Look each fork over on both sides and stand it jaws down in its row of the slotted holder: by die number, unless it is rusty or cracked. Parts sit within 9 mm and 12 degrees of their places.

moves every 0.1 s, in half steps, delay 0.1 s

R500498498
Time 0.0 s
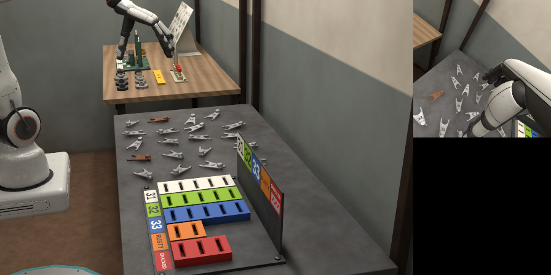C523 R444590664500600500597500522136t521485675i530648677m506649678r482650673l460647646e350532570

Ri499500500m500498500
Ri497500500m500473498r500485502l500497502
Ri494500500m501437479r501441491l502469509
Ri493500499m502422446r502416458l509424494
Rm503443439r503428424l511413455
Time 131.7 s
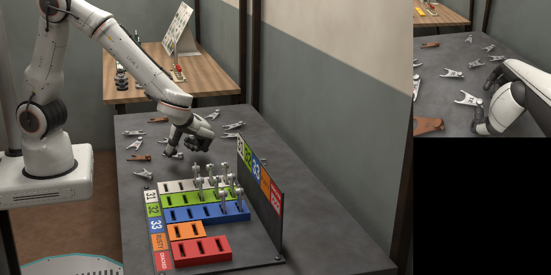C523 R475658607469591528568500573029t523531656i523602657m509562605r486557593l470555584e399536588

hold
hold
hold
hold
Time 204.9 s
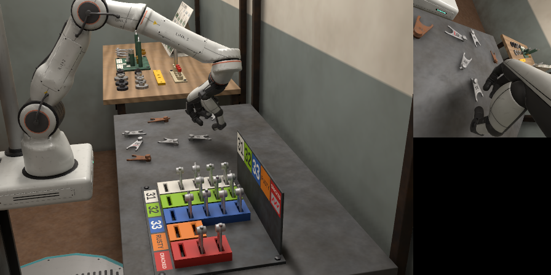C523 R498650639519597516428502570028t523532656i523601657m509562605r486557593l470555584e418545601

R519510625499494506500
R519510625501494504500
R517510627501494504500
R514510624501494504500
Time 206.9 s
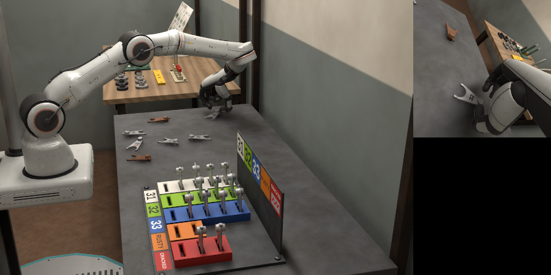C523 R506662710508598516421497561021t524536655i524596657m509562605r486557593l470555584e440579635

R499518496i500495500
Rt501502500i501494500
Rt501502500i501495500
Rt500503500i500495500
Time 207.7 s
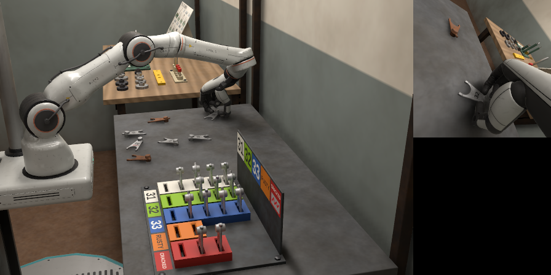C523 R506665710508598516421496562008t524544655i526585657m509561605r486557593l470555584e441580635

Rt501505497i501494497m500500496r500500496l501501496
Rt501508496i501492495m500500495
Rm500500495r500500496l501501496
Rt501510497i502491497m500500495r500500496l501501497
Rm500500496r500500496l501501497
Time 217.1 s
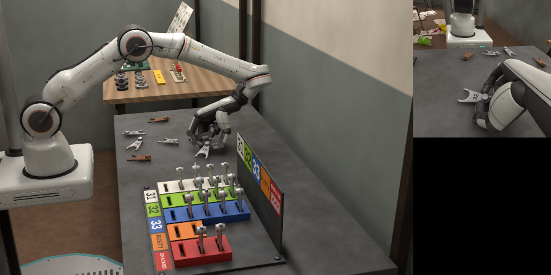C523 R495661616484590459408501539008t525545654i525585656m509564589r486560580l469560572e443570613

R492468479521508484500t501508497i501493497
R490464471528512478500t501509496i501492496
R489462464537514470500t501510496i502491496
R485464458540514467500t501511495i502490495
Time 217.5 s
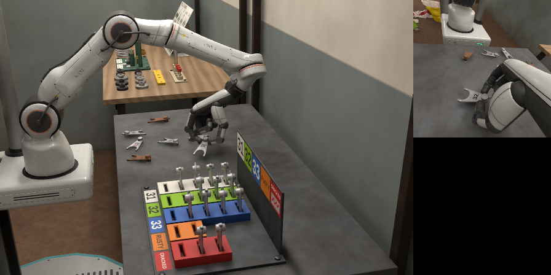C523 R494655613494597475411506545007t525546655i525585656m509564589r486561580l469560572e433557606

R483466454540514467500
R484468452540514467500t501512495i502489495
R484470450540514467500
R482472449540514467500
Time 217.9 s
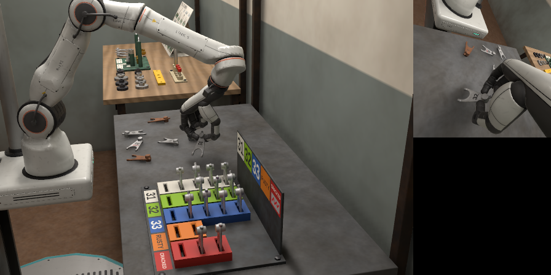C523 R493648605518598505419512557007t525546654i525585656m509564589r486561580l469560572e415543594

R481474447540514467500
R482476449541512469500
R482480449541512469500
R481482447540514467500
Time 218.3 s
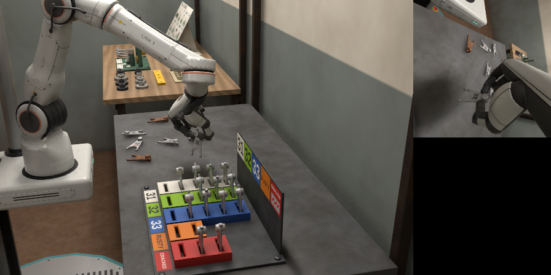C523 R490642595543585531429511569007t525546655i526585656m509564589r486561580l469560572e401537587

R484482448538514468500
R484484450540514467500
R484486452540514467500
R484488452540514467500
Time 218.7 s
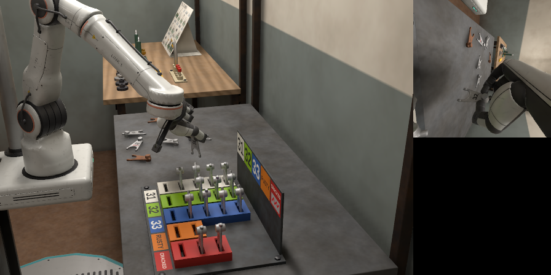C523 R488637585565559547439504579007t525546655i526585656m509564589r486561580l469560572e397537580

R485488456540514467500
R485488458538514468500
R487486458535512471500
R489484464526508478500
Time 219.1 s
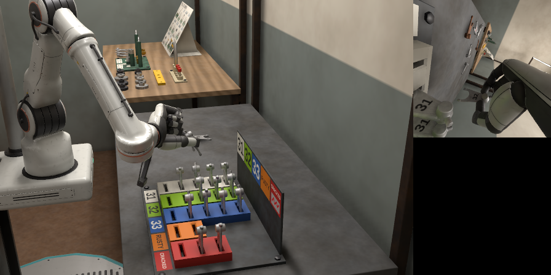C523 R485632575582526552448493585007t525546655i526585656m509564589r486561580l469560572e400541568

R493484473514502489500
R496490489505500497500
hold
hold
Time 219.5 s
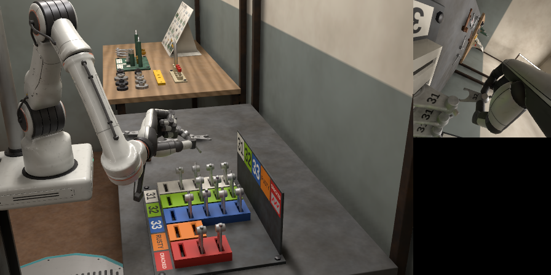C523 R484628568586510551451487586007t525546655i526585656m509564589r486561580l469560572e401545562

hold
hold
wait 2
R501498504
hold
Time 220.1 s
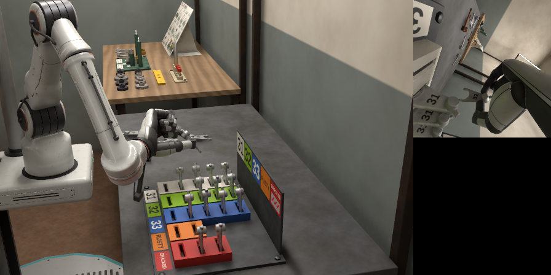C523 R484628569586510551451487586007t525546655i526585656m509564589r486561580l469560572e401545562

hold
hold
R496486493
R496472480498502502500
R496454460492508512500
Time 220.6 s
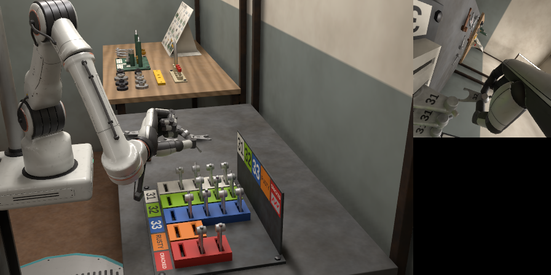C523 R484627568586511551451487586007t525546655i526585656m509564589r486561580l469560572e401544562

R496442442486514523500
R493442426484520530500
R496456417482522532500
R496482417480522535500
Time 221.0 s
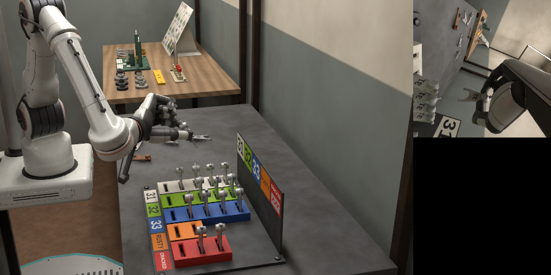C523 R483617556587528541461488591007t525546655i526585656m509564589r486561580l469560572e393539568

R498506419480524535500
R498536431480524533500
R499562443481520528500
R500582461487514519500
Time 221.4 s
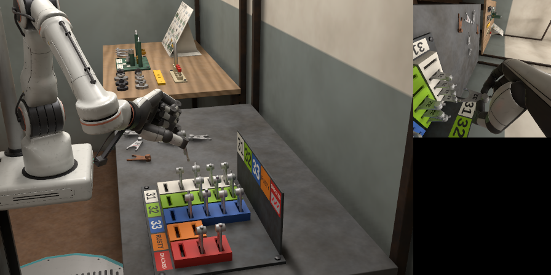C523 R482620537581554521479494598007t525546655i526585656m509564589r486561580l469560572e389538570

R499590476494508509500
R498576490
R498548498
R498520502
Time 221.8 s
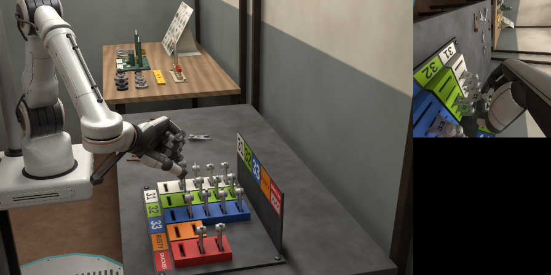C523 R482638530577562513485497599007t525546655i526585656m509564589r486561580l469560572e393541564

R496508503
hold
Rt501508496i501492497m500500499r499501499
R500498502t501505498i500495499
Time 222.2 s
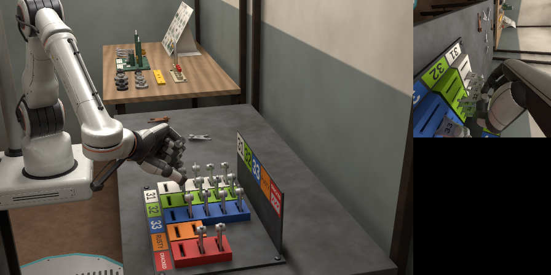C523 R482640530577562513486498599007t525546655i526585656m509564589r486561580l469560572e393541563

R502502502503500504500
R506506499503498505500
R504508497503498504500
R502508500
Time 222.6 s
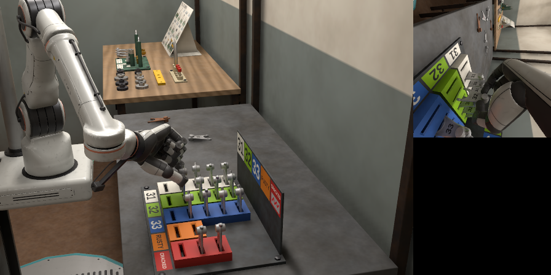C523 R483641530576564514485496599007t526546655i525585657m509564589r485562579l468560572e395542562

R498510500
R498510502t500507497i501493497
R498510500t500508497i501492496
R500508502t500509496i502491495
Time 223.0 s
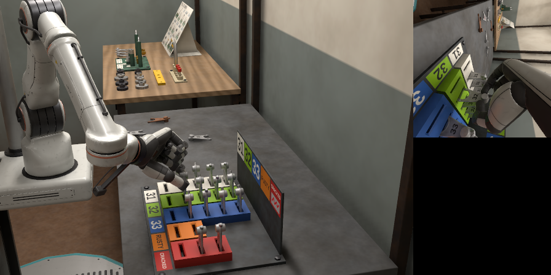C523 R483644530576564515485495599007t526546655i525585657m509564588r485562579l468560572e396543561

R500508500t500510496i502490495
R498510502t500512495i502489495
R498510502
R498510502
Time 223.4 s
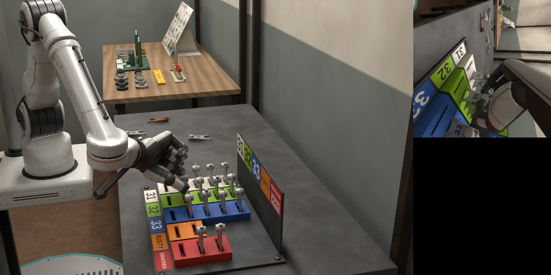C523 R483646530576564515485495599007t525546655i525584657m509564588r485562579l468560572e396544560

R498508500
R498506500
R500502500
hold
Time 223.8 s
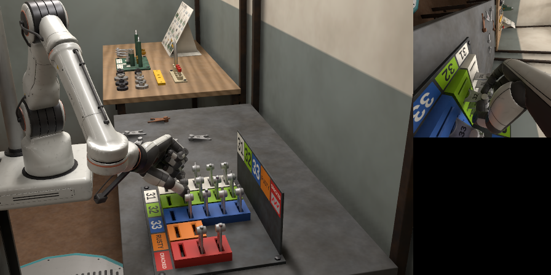C523 R483648530576564515485495599006t525546655i525584657m509564588r485562579l468560572e397545559

R498500502
hold
Rt501510496i502491496
R500500500t501505498i501496498
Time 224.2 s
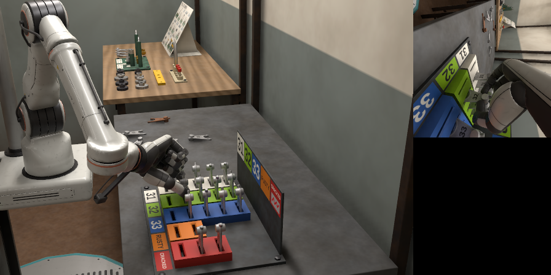C523 R483648530576564514485496599006t525546655i525584657m509564588r485562579l468560572e397544559

R500502500t500499500i499500500
Ri500501500
Rt500498500i500501500
R500498502t500498500i500502500
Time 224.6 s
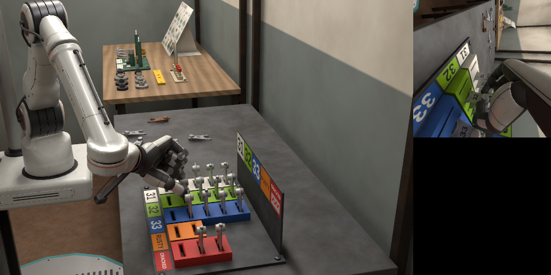C523 R483649530576564515485496599009t525545655i525586657m509564588r485562579l468560572e397545559

Rt500496500i499503499
Rt499491501i498511499m500499507r500497506l501497504
Rt498487503i498515500m500499508r500498505l500498504
R490488500t499490502i499511501m499501510r500497509l501498506
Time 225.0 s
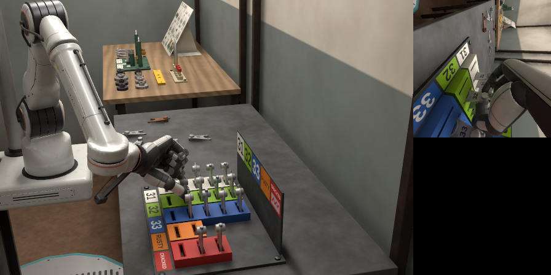C523 R483649530576564515485495599018t524538655i524594656m509563592r485560582l469558574e397545559

R479474498t499495500m499500509r500499506l501499503
R472456514504506499500m500499508r500500505l502497505
R471444540510514498500t500500499r500500503l501498504
R493444567517526495500m500499503r500500503l501499504
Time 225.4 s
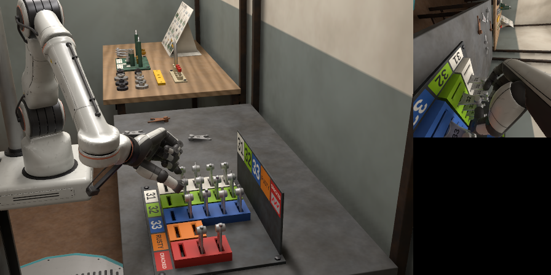C523 R479642532576563513488493599029t523531656i523602657m509562603r486558589l470555580e394542562

R524454587523536491500r500500503
R551464592525540491500r500500502l501500502
R564470585527544491500r500499502
R572474575529546492500l500501501
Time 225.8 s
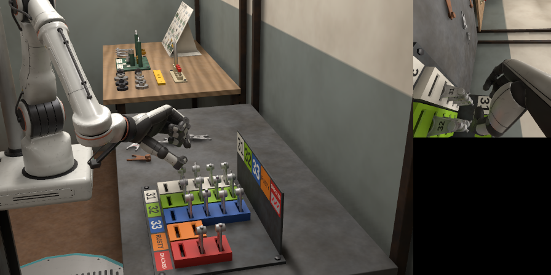C523 R486632549581558500515478596029t523531656i524602657m509561605r486558593l470555584e385534579

R573480567529546492500
R572486563529544494500
R569490562532544496500
R560496564534540497500
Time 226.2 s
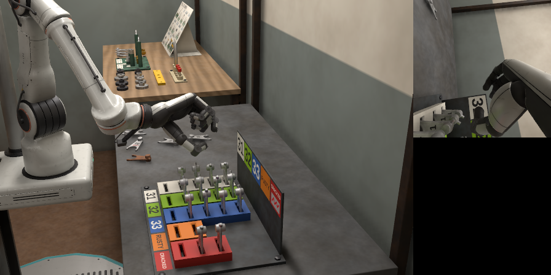C523 R502628562580558484546458578029t523531656i524602657m509562605r486557594l469556584e379532591

R553502571535538499500
R544506579535534501500
R536510587535530503500
R526512589536526505500
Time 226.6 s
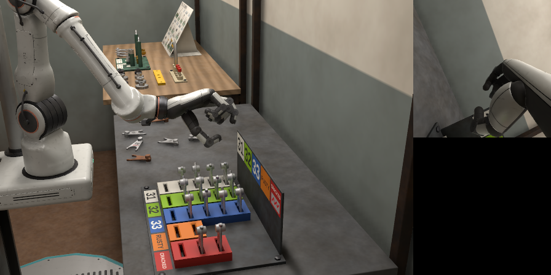C523 R513629577573564478565442550029t523531656i524602657m509562605r486557594l469556584e376532595

R518514592534524505500
R510514592534522505500
R504514589534522505500
R498512582531522504500
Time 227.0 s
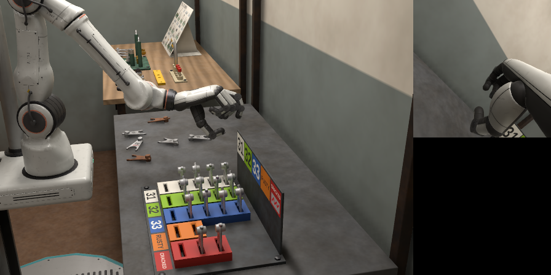C523 R516632596566573483575437520029t523531656i524602657m509562605r486557594l469556584e376532597

R493510577529522504500
R487510568529524504500
R481510557528526507500
R476514545528528507500
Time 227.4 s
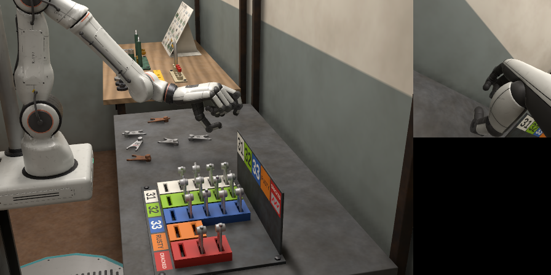C523 R514635612561578488578438491029t523531656i524602657m509562605r486557594l469556584e378532599

R473516538526532507500
R467518529524534509500
R462520526525536511500
R458526523525538515500
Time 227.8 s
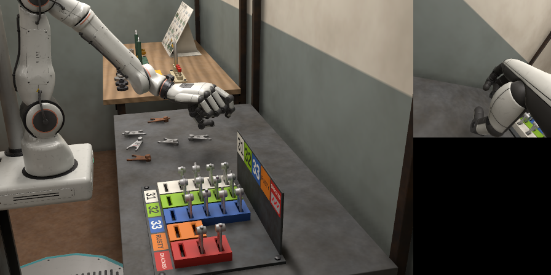C523 R507639621554583490575447461029t523531656i524602657m509562605r486557594l469556584e379532601

R453528522526540517500
R450530524524542518500
R449530529524542518500
R448532537526542519500
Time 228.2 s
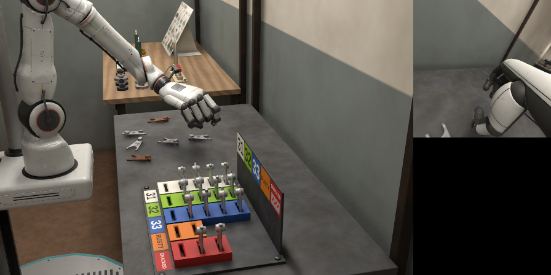C523 R496646626542590492563464431029t523531656i524602657m509562605r486557594l469556584e381532604

R448532545529544521500
R454532556529542521500
R462532563528540519500
R478530551523532512500
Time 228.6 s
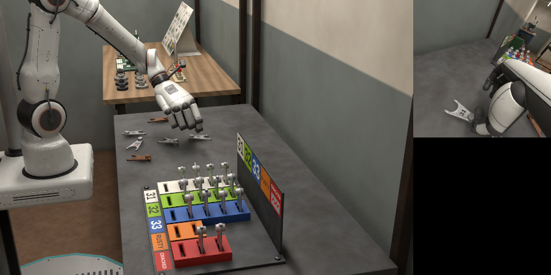C523 R484653638529596500540488409029t523531656i524602657m509562605r486557594l469556584e385533610

R493526534516520507500
R501516516509510504500
hold
hold
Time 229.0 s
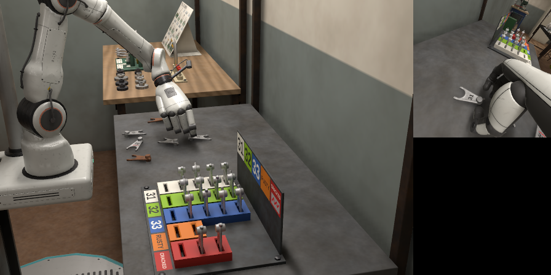C523 R482658645526597506528498404029t523531656i524602657m509562605r486557594l469556584e391535616

R499498496
hold
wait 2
R501498494
hold
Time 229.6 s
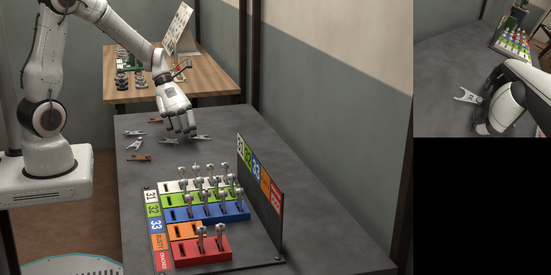C523 R482658645525597506528499404029t523531656i524602657m509562605r486557594l469556584e391535616

hold
Rt500500499i500500499
R504506499t500505499i500495499
R508514500
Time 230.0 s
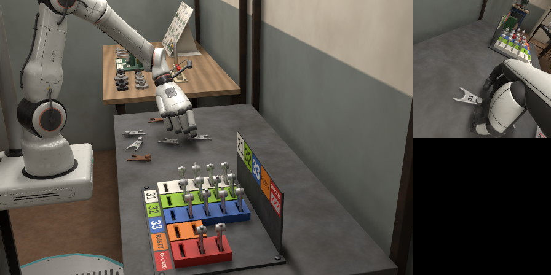C523 R482658644525597506528499404029t523531655i524601657m509562605r486557594l469556584e391535615

R510522500i500495500
R508524500t501505500i501495500
R506520501i501495500
R504516499t501504500i501495500
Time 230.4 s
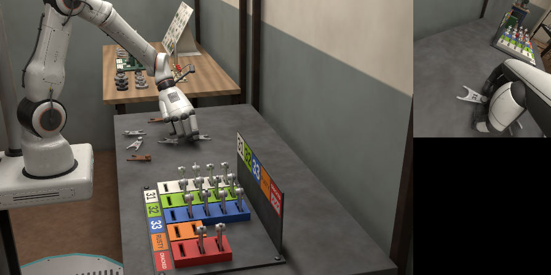C523 R485663645525597506528499404019t524537655i524595657m509561605r486557594l469556584e394537618

Ri500495500
Rt500502500i500495500
Rt500502500i500495500
Rt500503500i500495500
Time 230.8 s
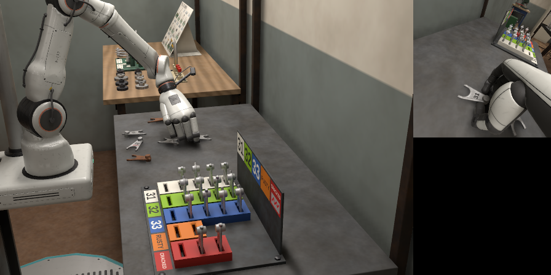C523 R485665645525597506528499404013t524541655i525589657m509561605r486557594l469556584e395537619

Rt500504500i501495500
Rt500504500i501494500
Rt500501500i500499500
Rt500503498i500496497m500501499r500500499l501500499
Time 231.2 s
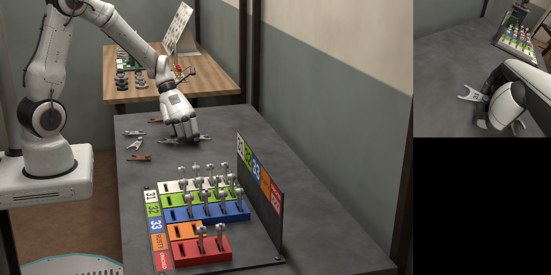C523 R485665645525597506528499404008t524544655i525585658m509561605r486557594l469556584e395537619

Rt501507496i501492495m500500496r500500496l501500496
Rt501511495i502489494m500500495
Rt501510496m500500495r500500496l501501496
Rt501511496i502489495m500500495r500500496l501501496
Ri502489496m500500496r500501496
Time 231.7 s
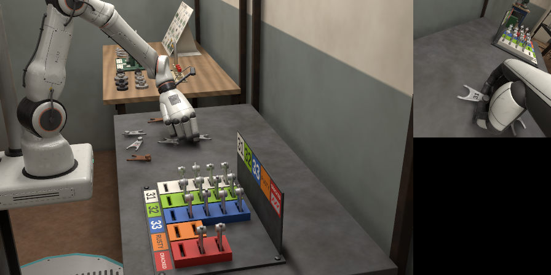C523 R485665645525597506528499404006t524545654i525584656m509562600r486557590l470556580e395537619

Rm500500496r500501496l500501497
R500496498m500500496r500501496l500501497
R504488491496496499500
R509478482489490496500m500500496r500501496l500501497
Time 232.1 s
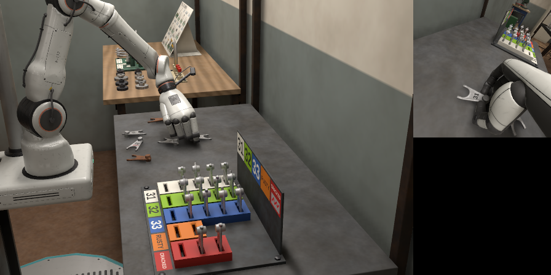C523 R485665645525597506528499404006t524545654i526584657m509562595r486558585l470558576e395537619

R520470465476482495500
R529464449465476491500m500501497r500501497l500501498
R535462442461474489500
R538460437459472488500t502511496m500502498r499502498l500501499
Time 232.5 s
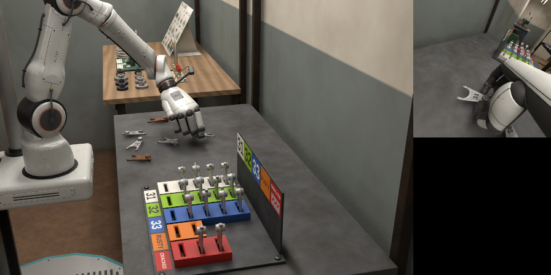C523 R489659638529596494539482410006t524545654i526584657m509562591r486558581l469559573e394537618

R538462435456472486500
R536464434456470484500
R536466434456472486500
R535466430455474487500
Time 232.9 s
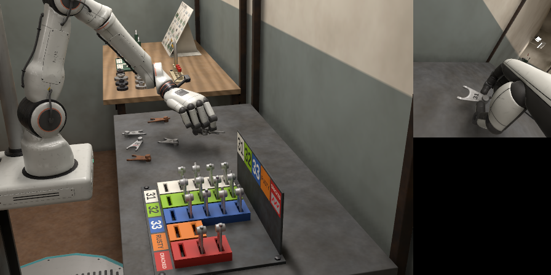C523 R498650623540587473555453431007t524545654i526584657m509564589r486560580l469560572e394536616

R535468432455474489500
R537468431455474489500
R540466433455474489500
R540466435453476491500
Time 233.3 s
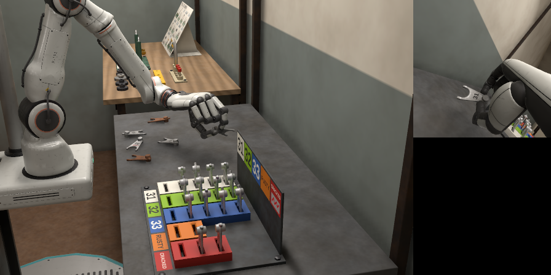C523 R507643608553572455562431462007t524545654i526584657m509564589r485560580l469560572e396536613

R538466437453478491500
R540466435453476489500
R536466436455478489500
R531468441459480490500
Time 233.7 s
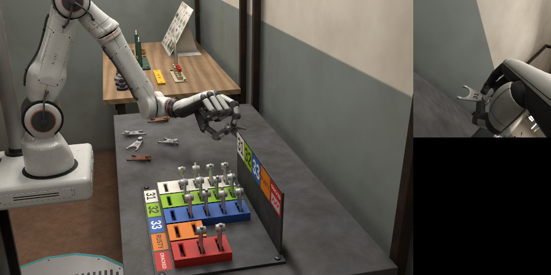C523 R517634594565551444561421500007t525545654i526584657m509564589r485560580l469560572e402537608

R520476459470484492500
R508486478483488495500
R500494492491494498500
hold
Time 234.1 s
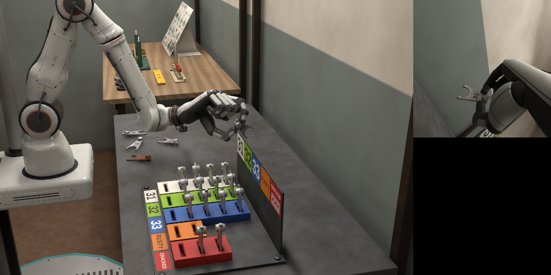C523 R522629585574535443556421525007t525545654i526584657m509564589r485560580l469560572e406539602

R500498498500500498500
R500498498
hold
hold
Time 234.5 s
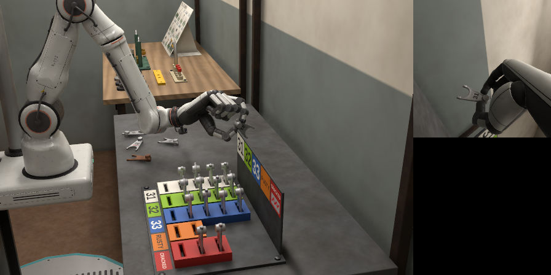C523 R522628584575533443555421527007t525545654i526584657m509564589r485560580l469560572e407539602

hold
R498498500
R496498501
hold
R498498500
hold
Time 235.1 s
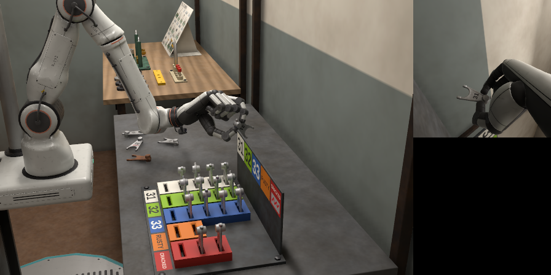C523 R522628585575533443555421527007t525545654i526584657m509564589r485560580l469560572e407539602

hold
R505490497498494498500
R509480496493488495500
R505474493489476494500
R493478493485464495500
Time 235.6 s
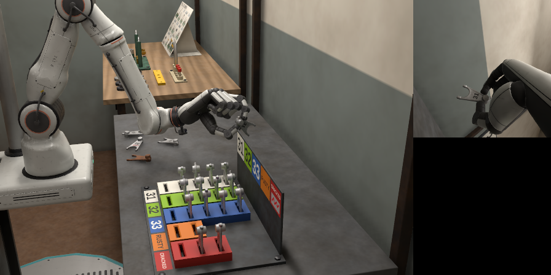C523 R524626585579529447551421533007t525545654i526584657m509564589r485560580l469560572e406539601

R476492482483458497500
R464506471484456499500
R451514459484458501500
R444514454482462502500
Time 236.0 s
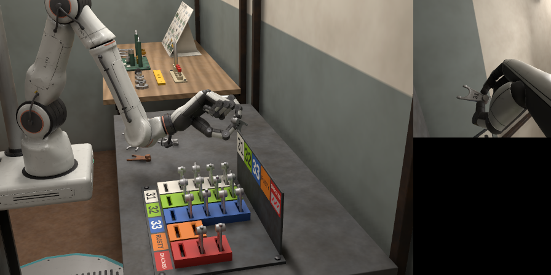C523 R519625581593523470537426557007t525545654i526584657m509564589r485560580l469560572e404538591

R434510456478464502500
R426508456474464503500
R418508455471466506500
R412512456467466509500
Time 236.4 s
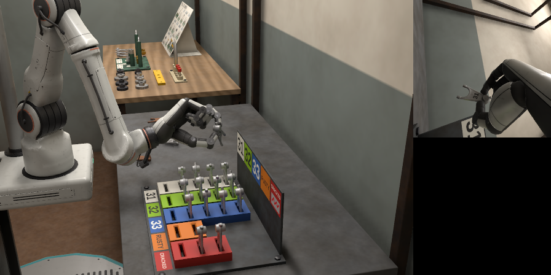C523 R504627573598521492519439577007t525545654i526584657m509564589r485560580l469560572e399538579

R410514457463468509500
R409518453459468510500
R412520446458470515500
R416522439458472515500
